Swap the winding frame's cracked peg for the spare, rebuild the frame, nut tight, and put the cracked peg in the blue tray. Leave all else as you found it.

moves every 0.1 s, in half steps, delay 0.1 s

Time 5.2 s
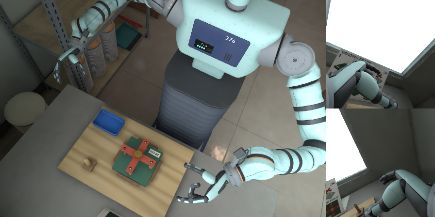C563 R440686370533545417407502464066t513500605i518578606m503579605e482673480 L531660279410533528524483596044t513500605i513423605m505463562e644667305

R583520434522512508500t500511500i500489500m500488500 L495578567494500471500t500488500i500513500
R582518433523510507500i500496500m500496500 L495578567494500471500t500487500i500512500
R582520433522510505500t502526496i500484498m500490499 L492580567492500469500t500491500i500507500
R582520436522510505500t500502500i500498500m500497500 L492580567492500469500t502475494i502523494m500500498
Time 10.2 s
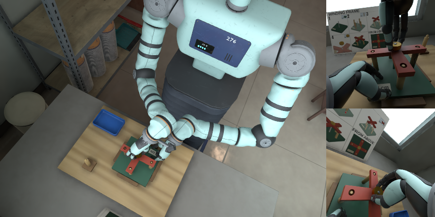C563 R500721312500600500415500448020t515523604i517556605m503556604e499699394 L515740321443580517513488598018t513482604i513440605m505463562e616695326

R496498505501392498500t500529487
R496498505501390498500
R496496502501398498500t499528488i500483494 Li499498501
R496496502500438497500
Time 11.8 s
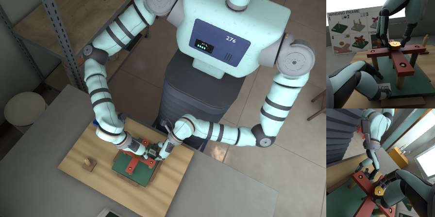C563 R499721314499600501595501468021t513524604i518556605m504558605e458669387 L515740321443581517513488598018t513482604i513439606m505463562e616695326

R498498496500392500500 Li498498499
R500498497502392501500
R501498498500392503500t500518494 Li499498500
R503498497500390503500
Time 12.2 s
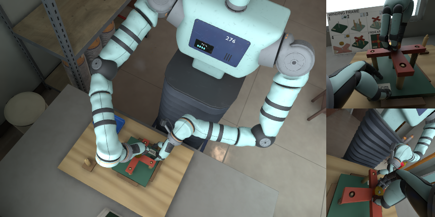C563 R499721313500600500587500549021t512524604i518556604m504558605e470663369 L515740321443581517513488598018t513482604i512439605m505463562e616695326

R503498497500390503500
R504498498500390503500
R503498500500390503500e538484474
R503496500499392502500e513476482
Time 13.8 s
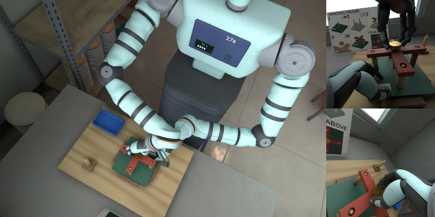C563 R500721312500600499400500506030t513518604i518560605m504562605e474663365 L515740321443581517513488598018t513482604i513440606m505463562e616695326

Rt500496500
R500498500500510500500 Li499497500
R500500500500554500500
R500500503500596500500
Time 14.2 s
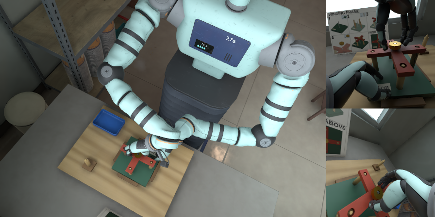C563 R499721312500600499400500509043t512511604i518566605m504567605e475663365 L515740321443581517513488598018t513482604i513440605m505463562e616695326

R499496502500612500500t500501500
R499494502501616498500
R500494503501616498500
R500494503500616500500
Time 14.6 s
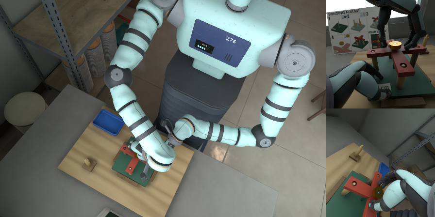C563 R499721313500600500447500585042t512512604i518566605m504567605e484652354 L515740321443581517513488598018t513482604i513440605m505463562e616695326

R497496503500616500500
R499498502498616499500
R500498503498614499500
R499498504500614500500
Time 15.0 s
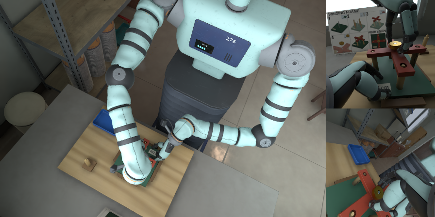C563 R499721313499600500534501594042t512512604i518566605m504567605e479652357 L515740321443581517513488598018t513482604i513440605m505463562e616695326

R499498504498614499500 Li498496501
R499498504498616499500e413504567
R500498503498616499500
R499498502498616499500
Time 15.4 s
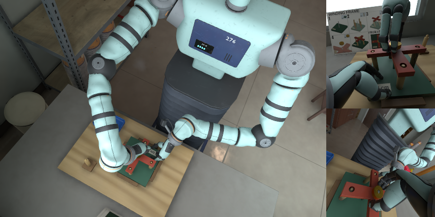C563 R499721313498600501595502532042t512512604i518566605m504567605e462653370 L515740321443581517513488598018t513482604i513440606m505463562e616695326

R499498502497616497500e432486576
R500498503496610499500
R503496503496592499500
R503496503496576499500e480450511
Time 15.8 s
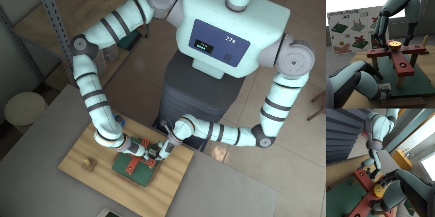C563 R499721313499600502586502449042t512512604i518566605m504567605e450647383 L515740321444581517513488598018t513482604i513439606m505463562e616695326

R505498504498570499500
R507496504500572497500e491526529
R506496502500578497500e497590553 Li499496500
R499496502499586502500
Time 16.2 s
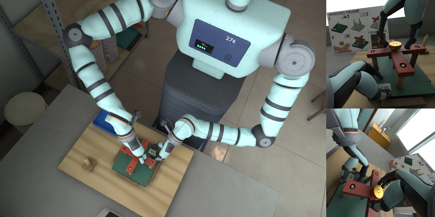C563 R500721313500600502552501415042t512512604i518566605m504567605e448645385 L515740321443581517513488598018t513482604i513440606m505463562e616695326

R498498499499600502500
R500498497497612503500t500503500i500498500m499498500
R501496498497616503500t500508500i500492500m499492500
R501496498500616503500t500511500i500489500m500489500
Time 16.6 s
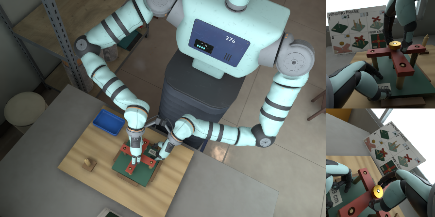C563 R499721313502600501469501405040t512513604i518565605m503566605e457668388 L515740321444581517513488598018t513482604i513439605m505463562e616695326

R500498500500618503500t501504500i499498500m500499500e592574458
R502498501500610503500t500498500i499500500m500499500
R502498501502566504500i500497500m500496500 Li498497500
R502498501502514504500t502509499m500496500
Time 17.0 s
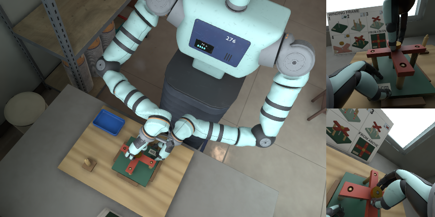C563 R499721312502600499412502453031t511517605i518560605m503560605e471679382 L515740321444581517513488598018t513482604i513439605m505463562e616695326

R500498503500454503500t502516496i500491498m500495498
R500498503502406501500t502522494i499489497m500495498
R499498504502386501500e405424534
R498498506500382500500i499489497m500495499
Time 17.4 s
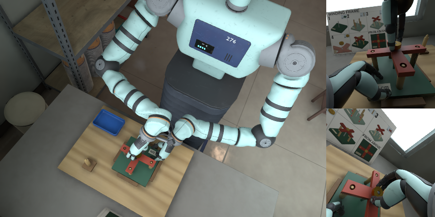C563 R500721312500600500436500423022t514521604i518555605m503556604e460671385 L515740321443581517513488598018t513482604i513439605m505463562e616695326

R497498503501382498500t499518495
R497498503501384498500i500488496m501494498
R496498505500396497500t498517495e463420503
R497498503500408497500e480412475 Li499498501
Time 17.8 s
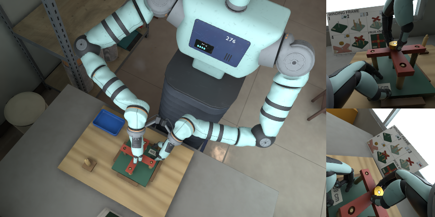C563 R500721313500600501519501402021t515522604i518556605m503556605e449654389 L515740321443581517513488598018t513482604i512439605m505463562e616695326

R497498503501416498500
R494498500500422500500e505460470
R494498498500426500500e512522492
R496498499501422498500
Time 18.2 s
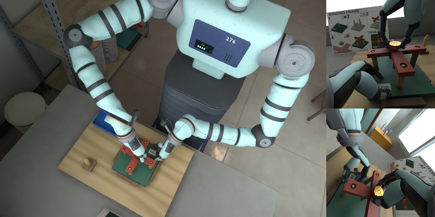C563 R500721313499600501573501431021t514522604i518556605m504556605e449646384 L515740321443581517513488598018t513482604i513440606m505463562e616695326

R496498502501404498500
R497498500501388498500t497516495
R498498499501384498500 Li498498500
R498498499498382499500
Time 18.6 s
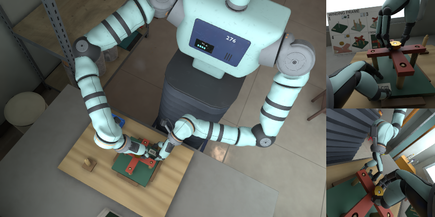C563 R499721313499600501600501500021t513523604i518556605m504557605e459654373 L515740321443581517513488598018t513482604i513439606m505463562e616695326

R500498500500382500500
R501496498502382501500
R501496498500382500500
R503496500500382500500e573490452
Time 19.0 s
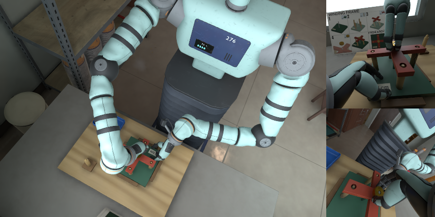C563 R499721313499600500571500571021t511523604i518556605m504557605e473654361 L515740321443581517513488598018t513482604i513439605m505463562e616695326

R503496500500382503500
R503496500500382503500
R503496503500382500500e512496492
R503498503501382498500t502517495i499489497m500492497
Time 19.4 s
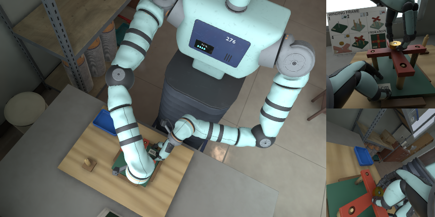C563 R499721312499600499478501598021t511522604i518555605m504557605e484652354 L515740321443581517513488598018t513482604i513440605m505463562e616695326

R503498503503382500500
R503496503500382500500t501513497i499493498m500495499
R502498504500382500500t499504499i500498499m500499500
R502498504500394500500t499500500i500501500m500501500
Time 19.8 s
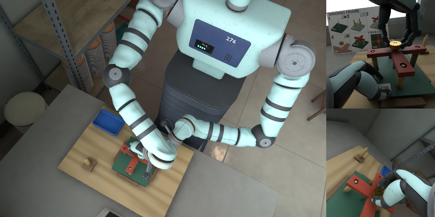C563 R499721312500600499410501543022t512521604i518555605m503556605e477658360 L515740321443581517513488598018t513482604i513440605m505463562e616695326

R502496504502438501500t499499500m500502500 Li498496500
R500498503502480501500t498499500i500502500m500503500
Rt498499499i500502500m500503500
R500498503500498500500t498495499i500507500m500507500
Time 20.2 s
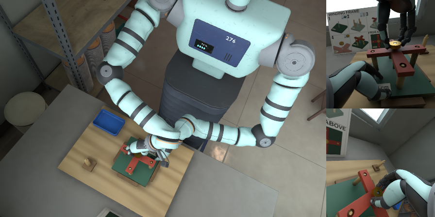C563 R499720312500600499400500506027t513518605i518557605m503558605e474662364 L515740321443581517513488598018t513482604i513439605m505463562e616695326

Rt499492499i500508500m500507500
Rt500493500i500507500m500506500
Rt501497500i500504500
R502498501500516500500
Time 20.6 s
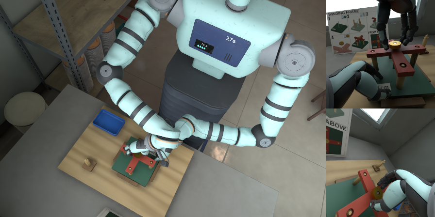C563 R499720313500600499400500506042t511511604i518565605m503566605e474662365 L515740321443581517513488598018t513482604i512439605m505463562e616695326

R502498501501560498500i500501500
R500498500501598498500 Li499497501
R500496500500612500500
R502494501500616500500
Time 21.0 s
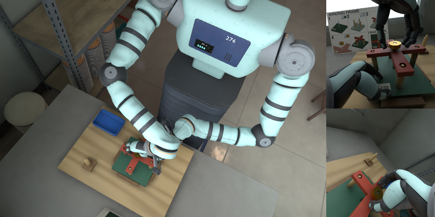C563 R499721313500600499417500555043t512511604i518566605m503566605e481654357 L515740321443581517513488598018t513482604i513439605m505463562e616695326

R500494503500616500500 Li499497500
R500496503500616500500
R497498503500616500500
R499498504498614499500
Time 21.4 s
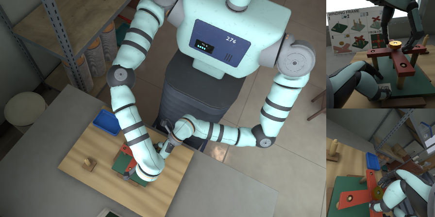C563 R499721313499600500481500598043t512511604i518566605m503566605e485651354 L515740321443581517513488598018t513482604i513440605m505463562e616695326

R500498503498614499500 Li498497501
R500498503500614497500
R499498504500616497500
R499498504498616499500e412504569 Li498496500
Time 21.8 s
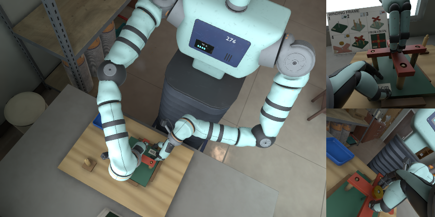C563 R499721313499600500573501569043t512511604i518566605m503566605e470652363 L515740321443581517513488598018t513482604i513440606m505463562e616695326

R500498503498614499500
R500498503498614499500
R500496503498616499500e433482574
R500496503497610500500
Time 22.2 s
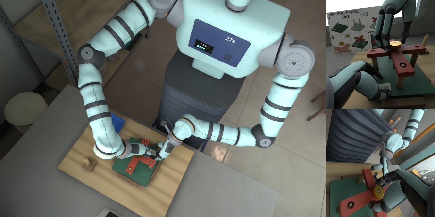C563 R499721313498600502600502497043t512511604i518566605m503566605e457652375 L515740321443581517513488598018t513482604i513439605m505463562e616695326

R502498501496590499500
R503498503496574499500e482448508
R505496504498568499500
R509496505500568497500e491522526
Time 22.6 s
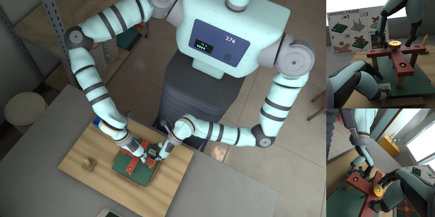C563 R498721313499600501568502426043t512511604i518566605m503566605e449640382 L515740321444581517513488598018t513482604i512439605m505463562e616695326

R509498502498574499500e494588550
R498496499499582502500e506592542
R497496500499596502500
R501496498499610502500t500502500i500498500m500498500
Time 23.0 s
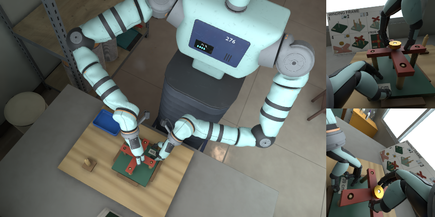C563 R499721313501600502524502403043t512511604i518566605m503566605e449653389 L515740321444581517513488598018t513482604i512439605m505463562e616695326

R503498497497616503500t500508500i500493500m500493500
R501498498499618504500t500512500i500489500m500489500e570572462 Li499497501
R502496501500618503500t501504500i500498500m500499500
R503498503500610503500t501498500i500500501m500499500
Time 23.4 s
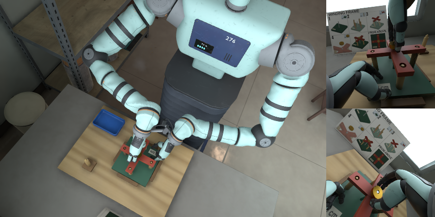C563 R499721313502600500432501426028t512518604i518558605m503559605e465674383 L515740321443581517513488598018t513482604i513439605m505463562e616695326

R502498501502570504500i500497500m500496500e568544474 Li499497500
R502498501502520504500t501506499m500496499
R500498503500460503500t501515498i499491498m500495499
R500498503500410500500t501521495i499488496m500495498
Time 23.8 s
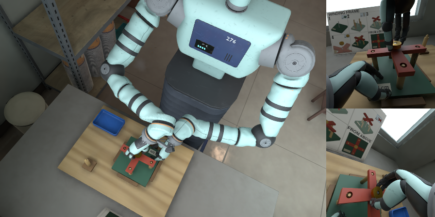C563 R499720312501600499411500455026t513519604i518557605m503557605e469677381 L515740321443581517513488598018t513482604i513440605m505463562e616695326

R499498504500388500500
R499498504500382500500t500519494i500488496m501494498e421424540
R499498504503380500500t499518495
R497498503501382498500
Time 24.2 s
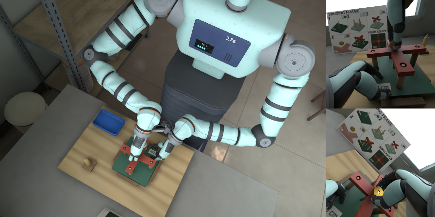C563 R500721313500600500463500407021t515522604i518555605m503555604e456666387 L515740321443581517513488598018t513482604i513439605m505463562e616695326

R497498503500396497500t498517495 Li498497501
R499498504500410497500e480420480
R497498503501418498500
R494498500500424500500 Li498497500
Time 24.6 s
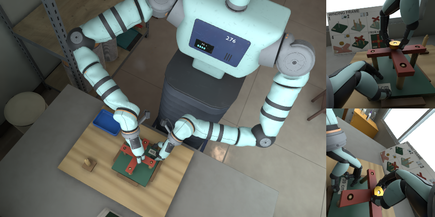C563 R500721313500600501548501412021t513523604i518555605m504556605e448644385 L515740321443581517513488598018t513482604i513440606m505463562e616695326

R493498499500430500500e508508491
R494498500500430500500
R496498502500414497500
R497498500501394498500
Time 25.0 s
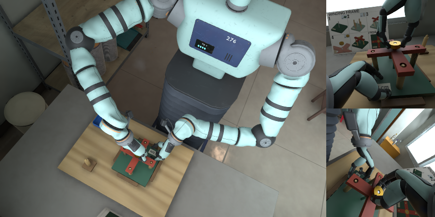C563 R499720313499600501587502451021t515523604i519556605m504557605e452649382 L515740321443581517513488598018t513482604i513439606m505463562e616695326

R497498500501386498500t498515495m500491497
R498498499501382498500
R498498499500382500500
R500498500500382500500
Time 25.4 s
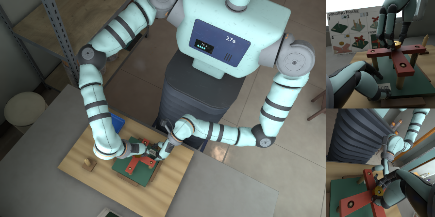C563 R499720313499600501594500535021t513523604i518556605m503557605e466653366 L515740321443581517513488598018t513482604i512439605m505463562e616695326

R500496500500382500500
R500496500500382500500e578490446
R501496498499382502500
R503496500499382502500 Li499497500
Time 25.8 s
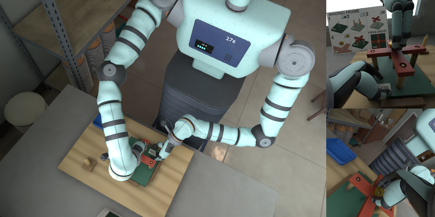C563 R499720313500600499531501595021t512523604i518555605m503557605e482652355 L515740321443581517513488598018t513482604i513439605m505463562e616695326

R502496501502382501500t501516495i499489497e523494488
R502498501502382501500
R502498501500382500500
R503496503500384500500t501516496i499491498m500493498
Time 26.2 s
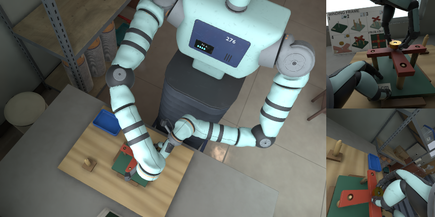C563 R499720312500600499444501583021t513522604i518554605m503556605e482653355 L515740321443581517513488598018t513482604i513439605m505463562e616695326

R502498504500384500500t500508498i500496499m500497499
R502498504500386500500t499500500i500500499m500501500
R502498504502420501500t499499500i500501500m500502500 Li498497501
R500498503502466501500t498499500i500502500m500502500
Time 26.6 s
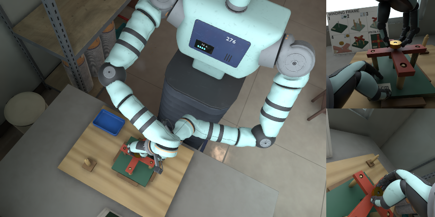C563 R499720312500600499401500513024t514520604i518555605m503556605e474661364 L515740321443581517513488598018t513482604i513439605m505463562e616695326

R500498503500492500500t498499499i500502500m500503500
Rt498497499i500504500m500504500
Rt499493500i500509500m500508500
Rt499492500
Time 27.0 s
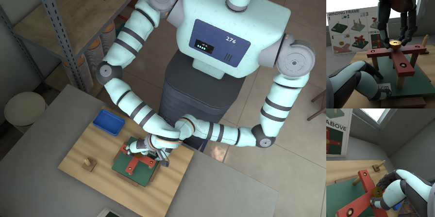C563 R499720312500600499400500505029t513518604i518558605m503559605e474662365 L515740321443581517513488598018t513482604i513440606m505463562e616695326

Rt500495500i500506500m501505500 Li498497500
Rt500499500
R500498500500508500500
R500498500500550500500i499501500
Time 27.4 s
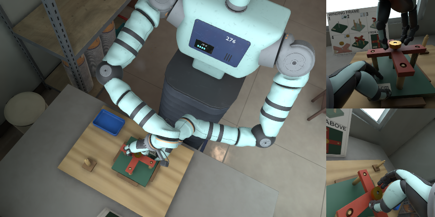C563 R499720313500600499400500506043t512511604i518566605m504566605e474662365 L515740321443581517513488598018t513482604i513439605m505463562e616695326

R499498502500594500500
R502496501500612500500
R502496501500616500500
R500494500500616500500
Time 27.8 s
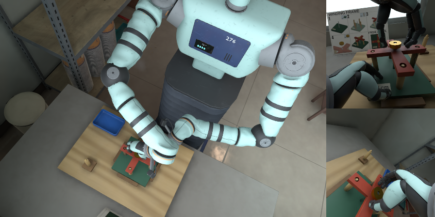C563 R499721313500600499421500561042t512512604i517567605m504566605e480654357 L515740321443581517513488598018t513482604i512439605m505463562e616695326

R499494502500616500500
R500496503498616499500
R500498503498616499500
R499498504500614497500
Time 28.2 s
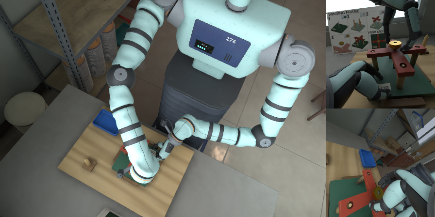C563 R499720313499600499510501599042t512512604i517567605m504566605e482651355 L515740321443581517513488598018t513482604i513440605m505463562e616695326

R499498504500614497500e438518542
R500498503500614500500
R500498503500616500500 Li499497500
R500498503498616499500
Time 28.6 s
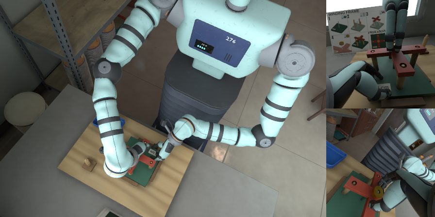C563 R499720313498600501584501555042t512512604i517567605m504566605e467654366 L515740321443581517513488598018t513482604i512440605m505463562e616695326

R500498503497616497500
R500498503496614499500e431492580
R500498503497612500500
R500496503497602500500
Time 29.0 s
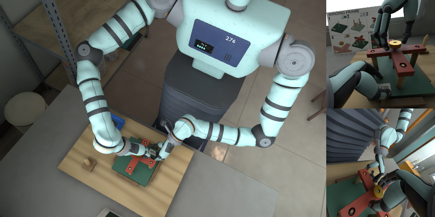C563 R499720313498600502595502468042t512512604i517567605m504566605e452652382 L515740321444581517513488598018t513482604i513439605m505463562e616695326

R503496503496588499500 Li499497501
R507498504497582497500e484500528
R507498504498584499500e497558543
R504496501497590500500e511580539
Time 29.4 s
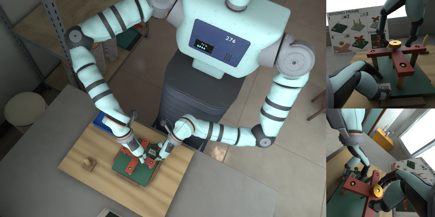C563 R499721313500600502553502415042t512512604i517567605m504566605e448653390 L515740321443581517513488598018t513482604i513439605m505463562e616695326

R500494500496600502500 Li498497501
R500496497497610503500t500501500i500499500
R500496497497616503500t500507500i500494500m500494500
R501496498497618503500t500512500i500488500m500489500
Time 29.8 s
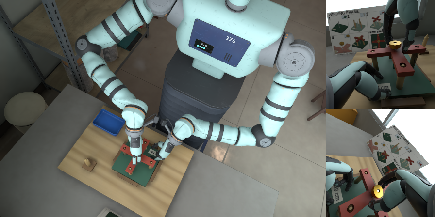C563 R499720313502600502487502401042t512512604i517567605m504566605e453665391 L515740321444581517513488598018t513482604i513439606m505463562e616695326

R501496498499618504500t501503500i500498500m500499500
R503494500500614506500t500498500i501500500m499500500 Li498497500
R502494501500580506500t501498500i500497500m500496500e590554475
Rt501506500m500497500
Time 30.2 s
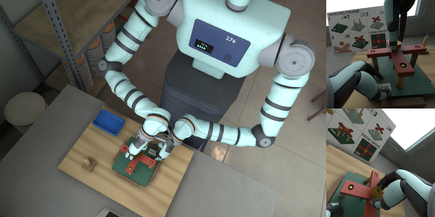C563 R499720313503600500411502454033t512516604i518561605m503561605e477685384 L515740321443581517513488598018t513482604i513440606m505463562e616695326

R500498500499472504500t501514498i500491498m500495499 Li498497499
R500496500499418502500t500502500i500499500m500498500
R499496504500390500500t500502500i500498500m500499500
R498496506500382500500t499510498i500494499m500498500
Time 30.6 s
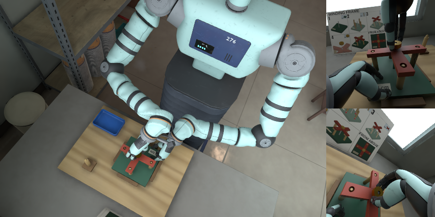C563 R500720312501600500423501436024t514520604i518556605m503557605e469679385 L515740321443581517513488598018t513482604i513439605m505463562e616695326

R499496504500380500500t499518495i499489497m500495498
R500496503501380498500t500520494i499487496e438418523 Li499497501
R500496503500388497500t501520494i499485495m500493498
R500496503500400497500t501518494e472416484
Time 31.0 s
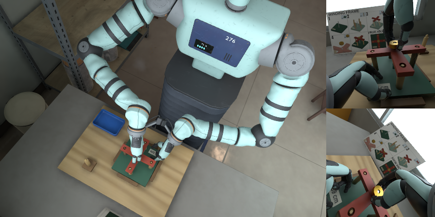C563 R499721313500600502513502401022t513522604i517557605m503556605e450658391 L515740321444581517513488598018t513482604i512439605m505463562e616695326

R500496503500408497500 Li499497501
R496496502498414499500
R497494500500414500500e512502476
R499494502500406500500
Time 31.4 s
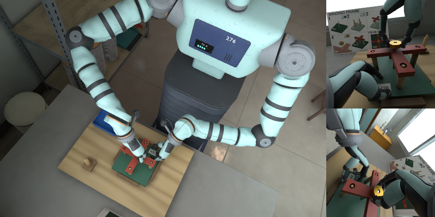C563 R499721313500600501567501426021t513523604i517557605m503555605e449648386 L515740321443581517513488598017t513482604i513440605m505463562e616695326

R499496502500394497500
R499496502500386497500
R499494502500382500500
R499496502500380500500
